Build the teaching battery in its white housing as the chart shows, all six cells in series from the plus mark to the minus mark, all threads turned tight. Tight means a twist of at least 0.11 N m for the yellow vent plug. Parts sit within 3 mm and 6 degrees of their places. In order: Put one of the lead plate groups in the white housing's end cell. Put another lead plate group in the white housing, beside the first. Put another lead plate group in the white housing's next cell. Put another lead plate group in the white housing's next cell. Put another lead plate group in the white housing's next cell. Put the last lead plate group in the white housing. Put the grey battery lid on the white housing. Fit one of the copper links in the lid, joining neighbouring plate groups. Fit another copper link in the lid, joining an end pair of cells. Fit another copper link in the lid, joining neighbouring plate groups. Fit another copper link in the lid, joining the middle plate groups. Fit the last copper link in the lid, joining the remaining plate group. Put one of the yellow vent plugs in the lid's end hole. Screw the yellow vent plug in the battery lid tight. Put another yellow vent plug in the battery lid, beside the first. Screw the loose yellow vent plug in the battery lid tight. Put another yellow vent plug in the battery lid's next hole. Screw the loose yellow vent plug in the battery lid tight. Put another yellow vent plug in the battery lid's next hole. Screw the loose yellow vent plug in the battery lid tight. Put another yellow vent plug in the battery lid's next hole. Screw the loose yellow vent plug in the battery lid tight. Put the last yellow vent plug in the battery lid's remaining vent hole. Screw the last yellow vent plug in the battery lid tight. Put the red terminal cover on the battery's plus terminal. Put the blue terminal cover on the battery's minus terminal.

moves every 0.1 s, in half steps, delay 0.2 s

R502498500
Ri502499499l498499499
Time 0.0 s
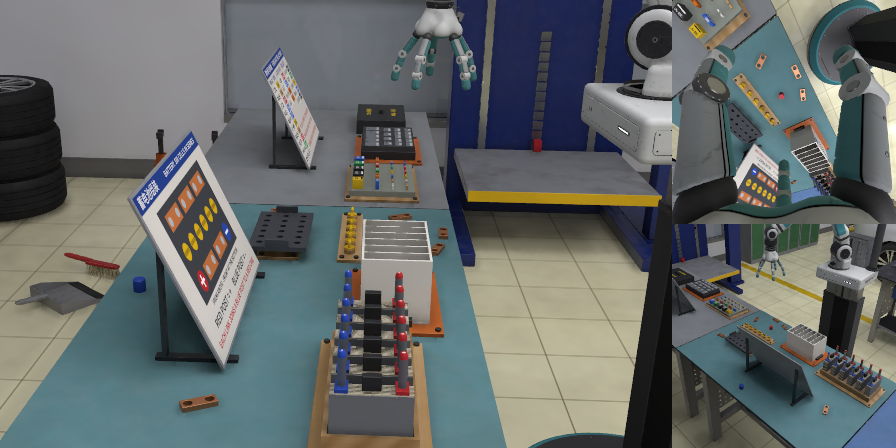C520 R555581713500600500505500400158t500410647i585472647m553573647r447573647l415472647e626465663

Ri510497495l490497495
Ri519494490l481494490
Ri518494489l482494489
Ri517495487l483495487
hold
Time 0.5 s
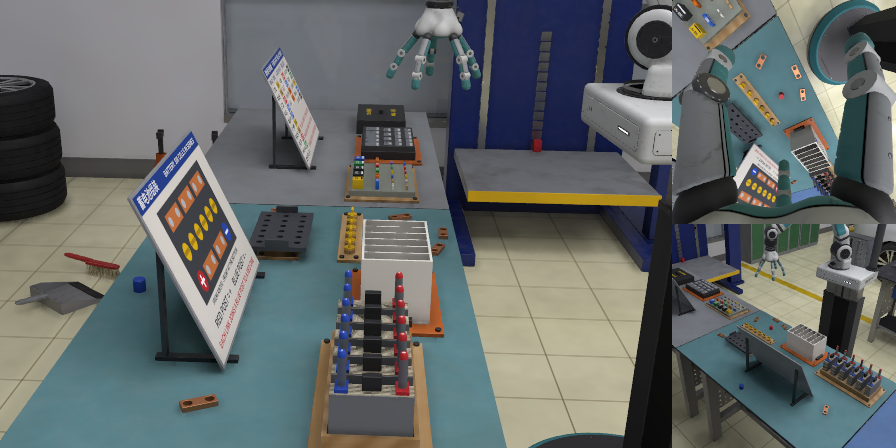C520 R555581713500600500505500400158t500410647i603466638m553573647r447573647l397466638e626465663

Ri509497492l491497492
hold
Ri504498496l496498496
R498500486t500504500m498497500r502497500
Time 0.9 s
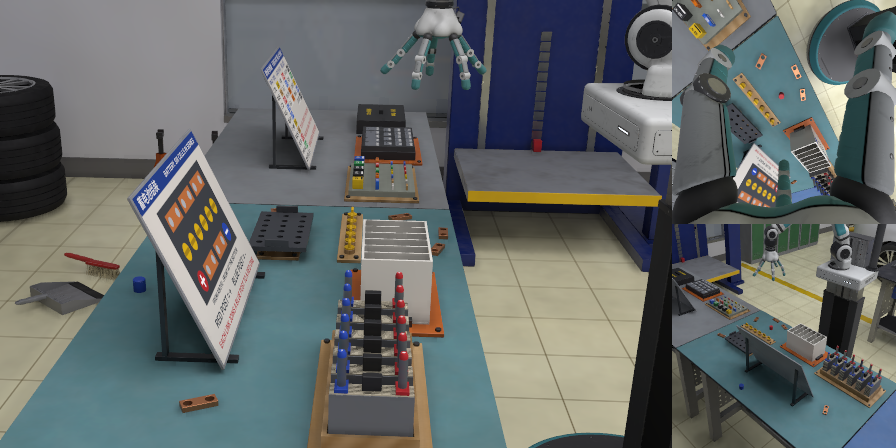C520 R555581713500600500505500400158t500410647i611464631m553573647r447573647l389464631e626465663

R493500464t500507500m496494500r504494500
R488498440t500510500m494492500r506492500
R485498421500502500500t500510500m494492500r506492500
R481498413t500508500m494492500r506492500
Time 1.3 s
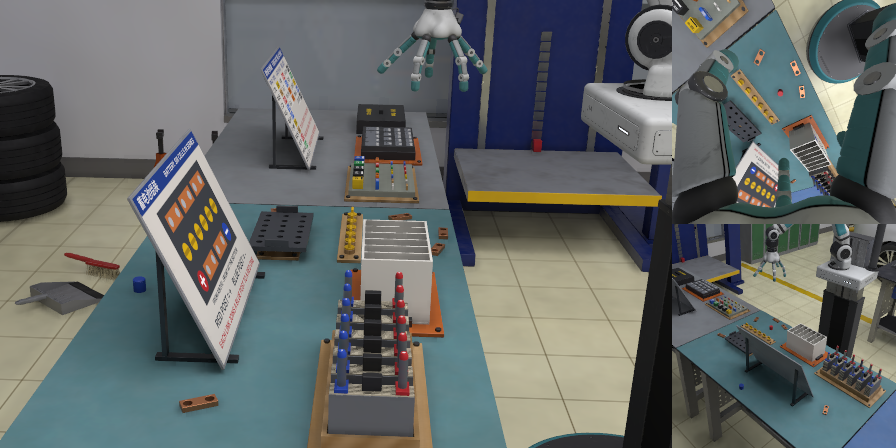C520 R553581705500600500505500400149t500418647i612463629m548566647r452566647l388463629e627464660

R479498407t500506500m494492500r506492500
R477498405t500505500m494491500r506491500
R479500405498502500500t500506500m494491500r506491500
R479500405t500507500m494491500r506491500
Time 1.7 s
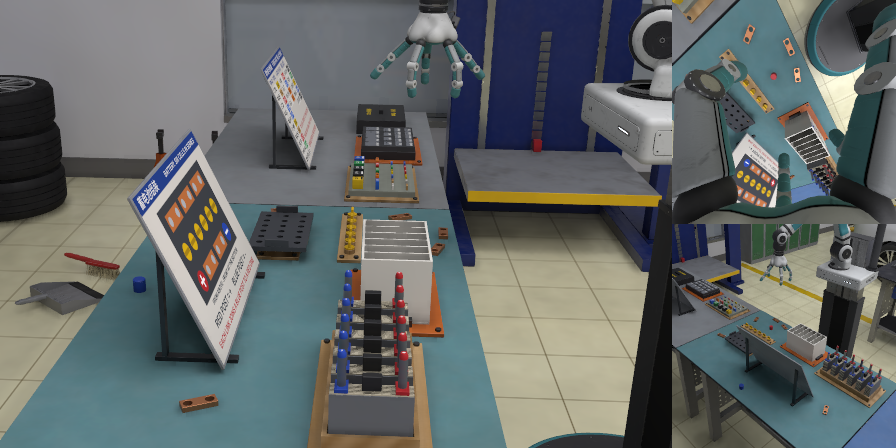C520 R548581685500600501504501400125t500427647i612463629m541556647r459556647l388463629e628463654

R479500405498502502500t500508500m493491500r507491500
R479504405t500508500m493491500r507491500
R479510405t500508500m493491500r507491500
R477516405498502500500t500508500m493491500r507491500
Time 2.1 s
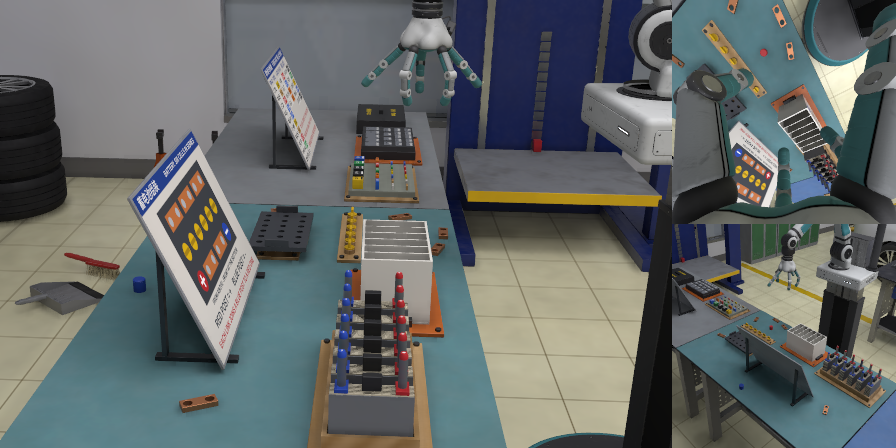C520 R543581664500600500502500400101t500437647i612463629m533545647r467545647l388463629e627463650

R477522407t500508500m493491500r507491500
R479528411t500508500m493491500r507491500
R481532413t500509500m493490500r507490500
R481536413498502502500t500510500m493490500r507490500
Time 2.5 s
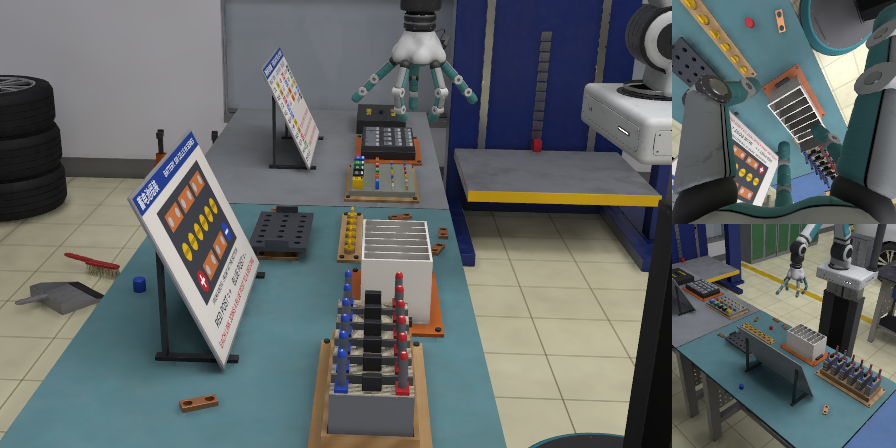C520 R538586643500600500501500400076t500447647i612463629m525534647r475534647l388463629e621465645

R481540415t500511499m493490499r507490499
R483544417t500511499m493491499r507491499
R481544417500502500500t500511500m497495500r503495500
R481544417t500511500m497496500r503496500
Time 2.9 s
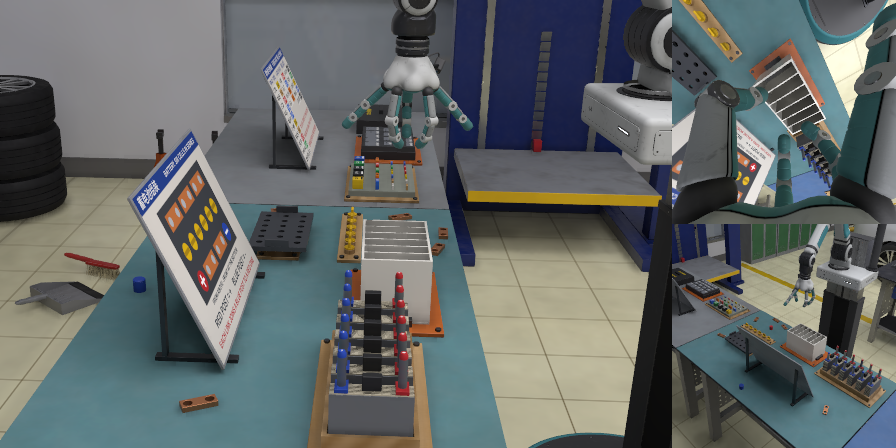C520 R533596624500600500500500400048t500460646i612463629m516523647r484523647l388463629e612469638

R481546417t500511500
R483546417t500501499
R483544417498502502500t500506497i498501502m495494497r505494497l502501502
R481544417t500502500i501500500m500499500r500499500l499500500
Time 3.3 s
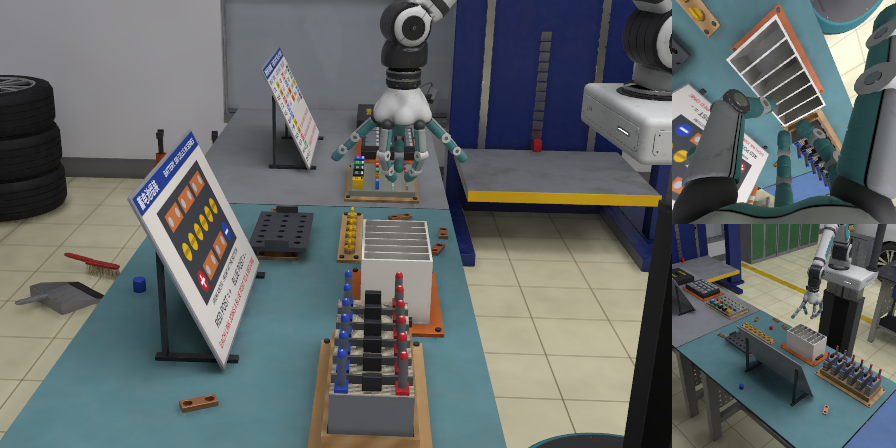C520 R529606605501600501499501400034t500472646i612463629m514519647r486519647l388463629e602477629

R481544419m501501500r499501500
R481544419498502500500t500501502
R481544417t500502499m499499499r501499499
R483544417t500508496i498501502m495494497r505494497l502501502
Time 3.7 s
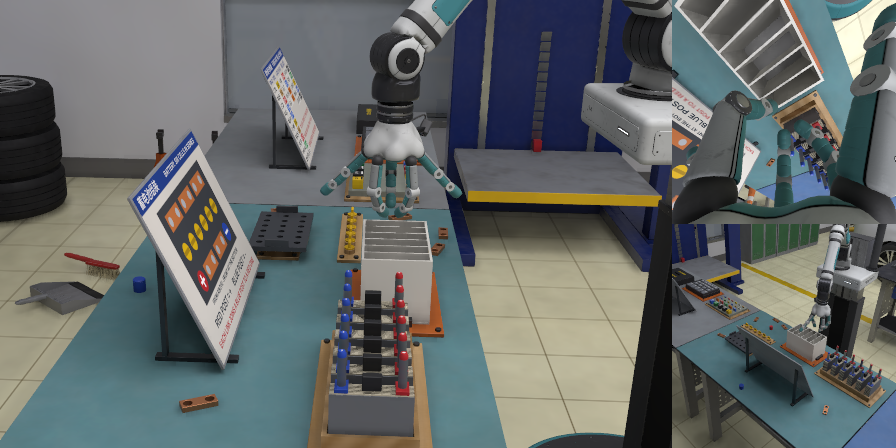C520 R524616587501600501498501400031t500474646i612463630m513518646r487518646l388463630e594486619

R483544419498502502500t500501500i501500499m500501500r500501500l499500499
R483542425t500503499i500501500m499499499r501499499l500501500
R484538431t500506498i497501502m498497498r502497498l503501502
R488530442i494502505l506502505
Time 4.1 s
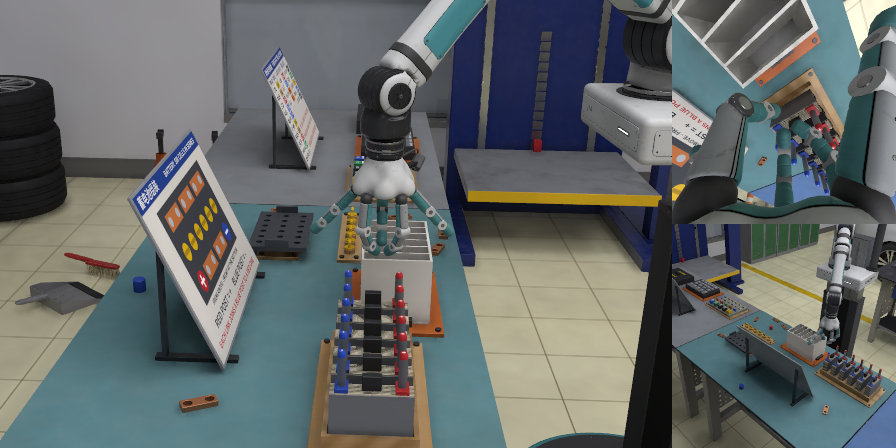C520 R520627568500600501496501400025t500478645i611464631m511517645r488516645l389464631e588499608

R492522456t500503499i494501505m498497499r502497499l506501505
R495512476t500493504i505498496m504505504r496505504l495498496
R500504492m505506504r495506504
hold
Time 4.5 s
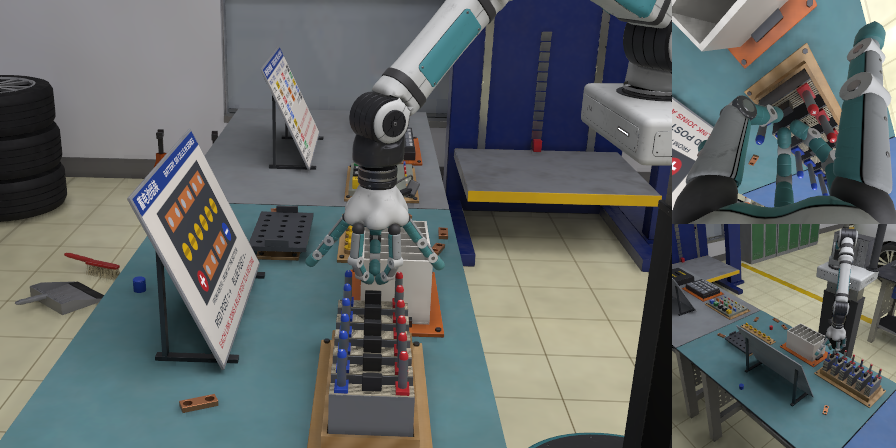C520 R517632558500600500496500400019t500482644i604466637m510514644r490514644l396466637e585507603

Ri505498495l495498495
hold
hold
hold
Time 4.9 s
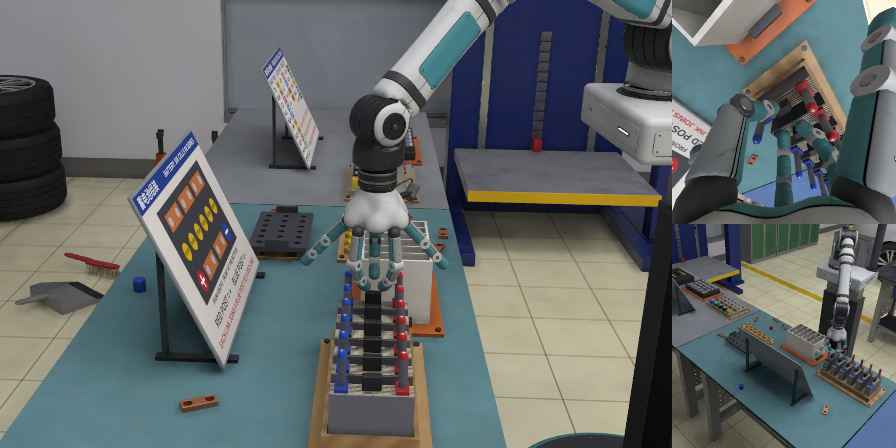C520 R517632558500600500496500400030t500477647i611464630m514519647r486519647l389464630e585507603

R502494504
hold
hold
hold
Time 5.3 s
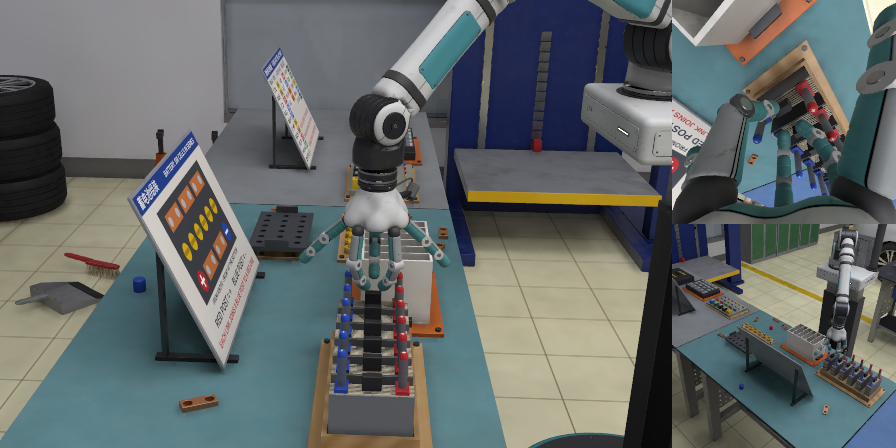C520 R517632558500600500496500400030t500477647i612463629m514519647r486519647l388463629e586507603

R502512504t500503500m499498500r502498500
R502528504t500505500m497496500r503496500
R502532504t500505500m497496500r503495500
R502524504t500505500m496495500r503495500
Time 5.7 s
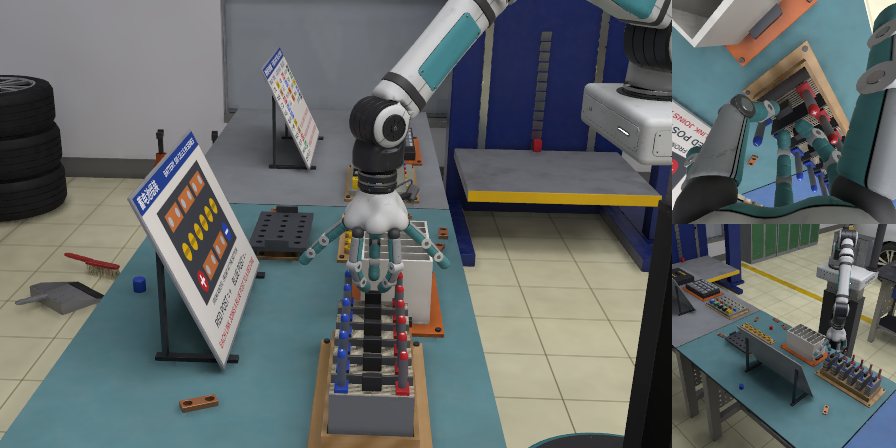C520 R517635558500600500496500400026t500479647i612463629m513517647r488517647l388463629e585509602

R502512504t500505500m496495500r504495500
Rt500505500m496495500r504495500
Rt500505499r501499499
Rt500506500m500499499
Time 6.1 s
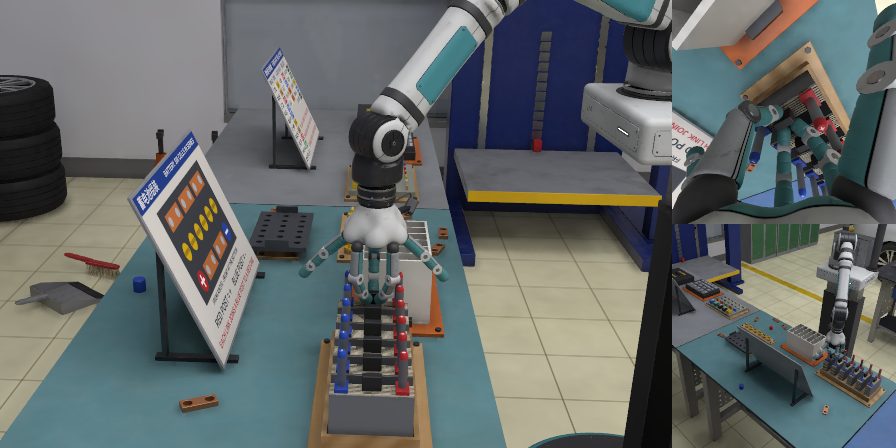C520 R517639559500600500497500400014t500486647i612463629m509513648r491512648l388463629e584511602

Rt500506497i499500501m496494496r504493496l501500501
Rt500514490i495502504m491486490r510485491l505502504
Rt500522483i494502505m486479484r515479485l506502505
Rt500524482i494502505m486479484r514479484l506502505
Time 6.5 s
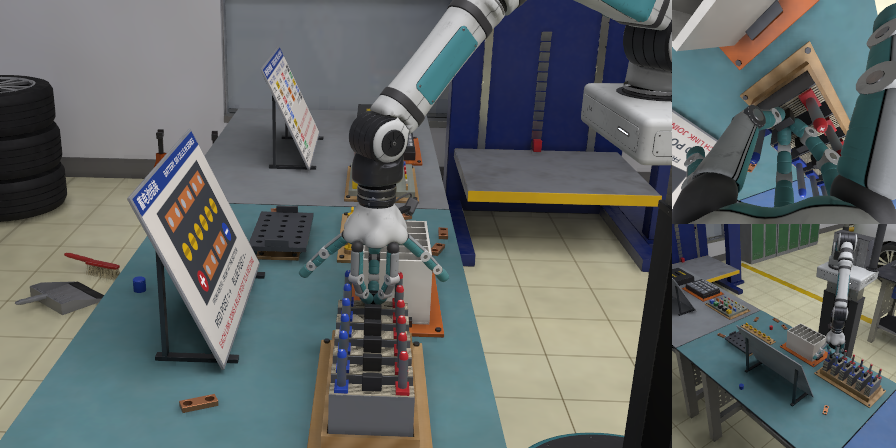C520 R517639559500600500496500400010t500488647i611464630m507512647r492511647l389464630e584511602

Ri494502505l506502505
Ri494502505r513481485l506502505
Ri494502504m488481485l506502504
Ri494502504l506502504
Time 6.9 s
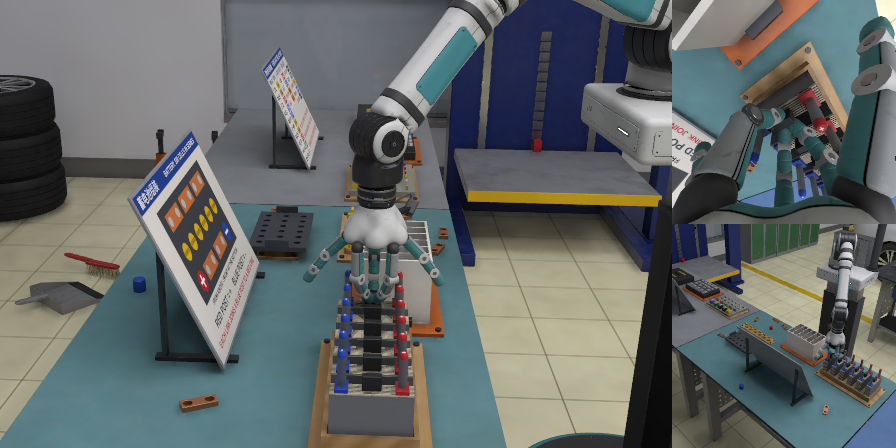C520 R517639559500600500497500400008t500488646i603466637m506510646r493510646l397466637e584511602

Ri494502504l506502504
R502492502i493502504l507502504
R502470502i493502504m488480485l507502504
R502444502500502500500
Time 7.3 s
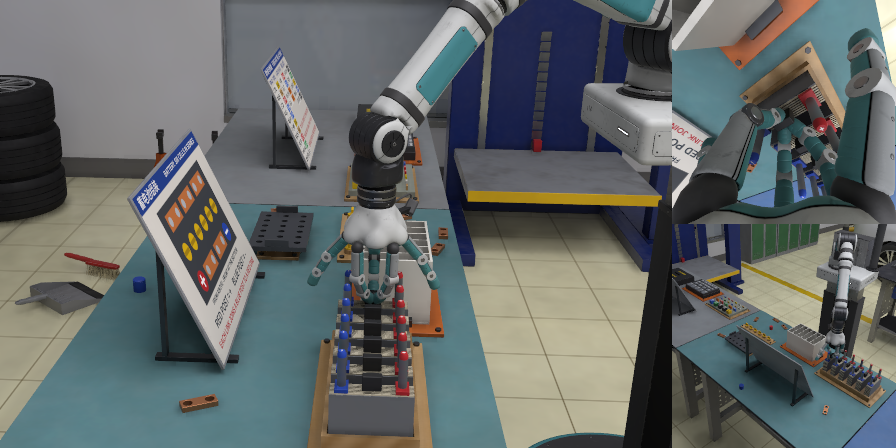C520 R517639559500600500496500400008t500488646i596468642m506510646r493510646l404468642e584511602

R500418500500508502500t500524482i495502502r512480485l505502502
R502400500500520502500
R502394504500544500500
R502396508500568500500
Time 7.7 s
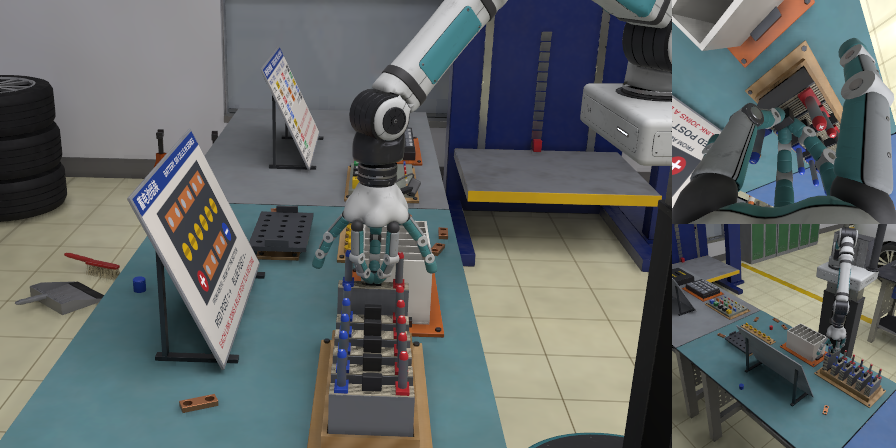C520 R518625559499600500489500401008t500488646i589471645m506510646r494510646l411471645e588502604

R503410516500582500500
R507420526500584500500
R509432540500584500500
R510444552500584498500
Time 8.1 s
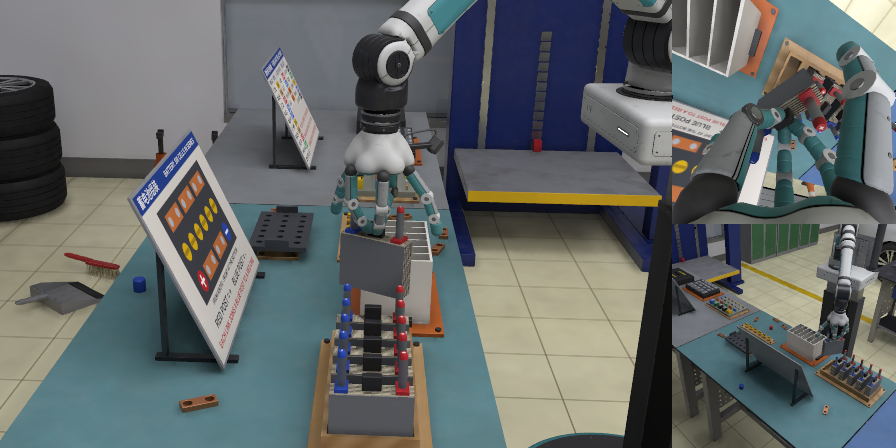C520 R518607562499600500437500422008t500488646i589471645m506510646r494510646l411471645e593492609

R512458562500584498500
R513468573500584500500
R517476583500584500500
R519484591500586500500
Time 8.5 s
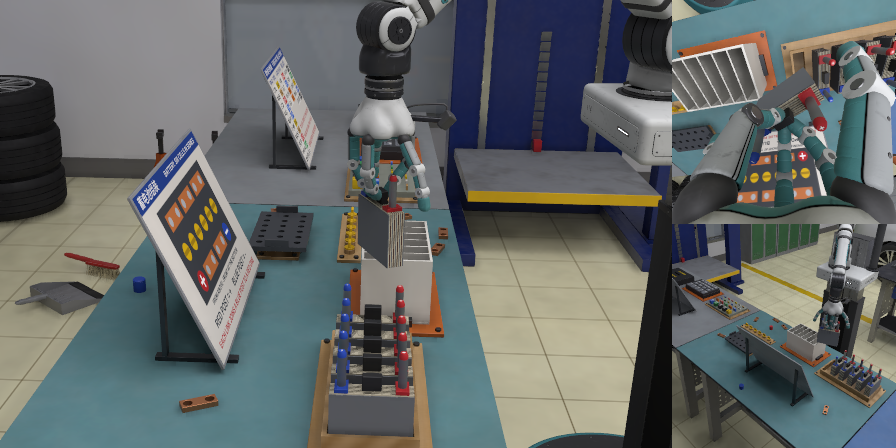C520 R520599575500600500403500476008t500488646i589471645m506510646r494510646l411471645e598484617

R519490595500584500500m489480485r511480485
R519494597500584500500
R519498595500584500500
R519502593502584500500
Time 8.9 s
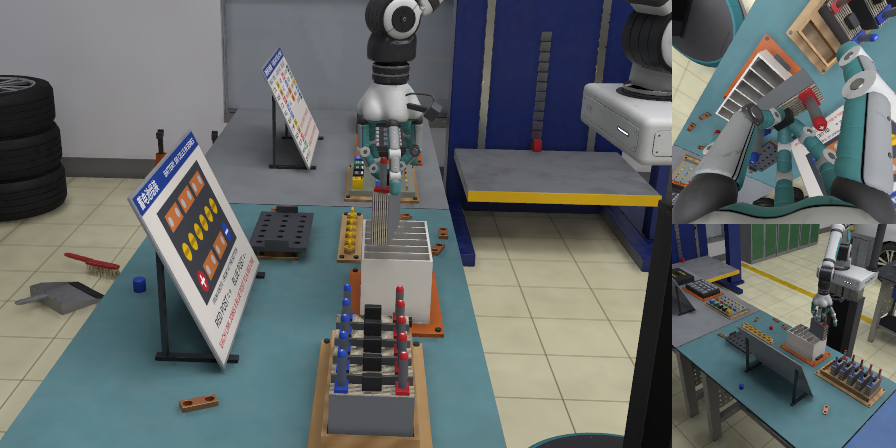C520 R524598595500600500408500539008t500488646i589471645m506510646r493510646l411471645e602477626

R519506593502584500500
R519508593500584500500
R519514593500584500500
R517516589500582500500
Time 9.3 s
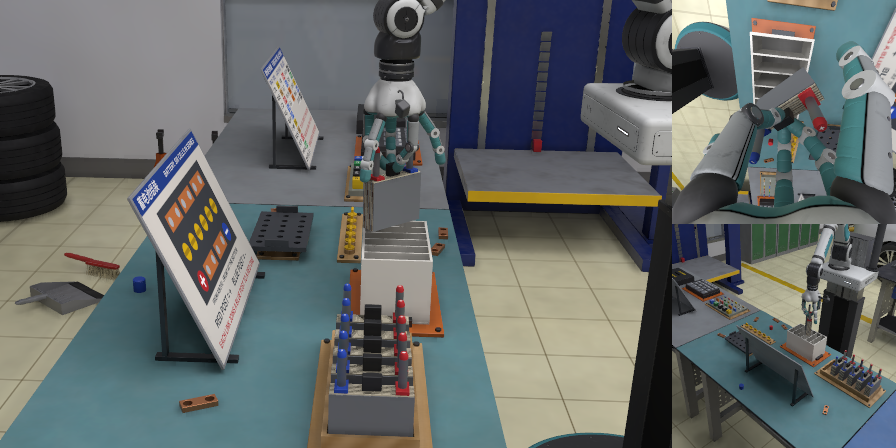C520 R528601615500600500450500586008t500488646i589471645m506510646r493510646l411471645e605474634

R515516575500570500500
R514510557502552500500m490479485r510480486
R509502530502528500500
R504494510
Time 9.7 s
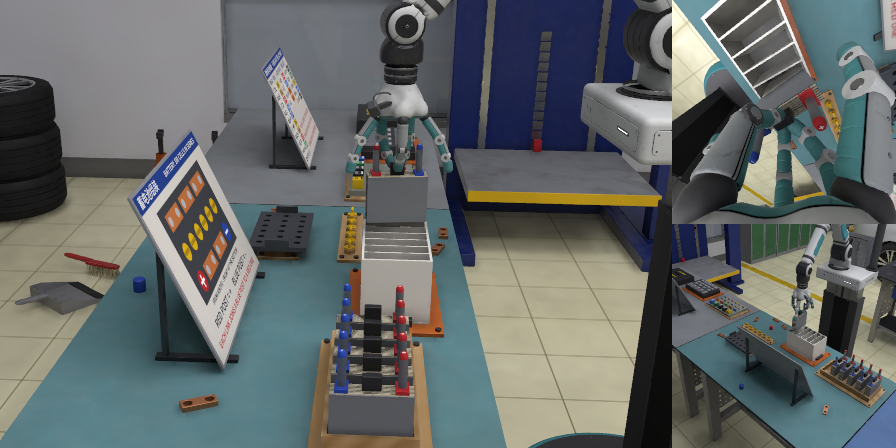C520 R530606631500600500500500600008t500488646i589471645m506510646r493510646l411471645e604473640

R502492502
hold
hold
R502492504
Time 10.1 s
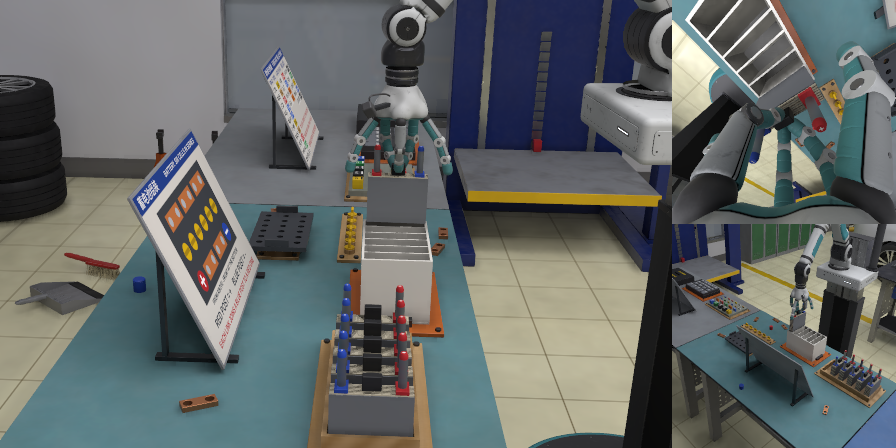C520 R531607632500600500504500600008t500488646i589471645m506510646r493510646l411471645e604473640

R502494504
R500494506
R500494506t500525481m491479485r509480486
R502494506
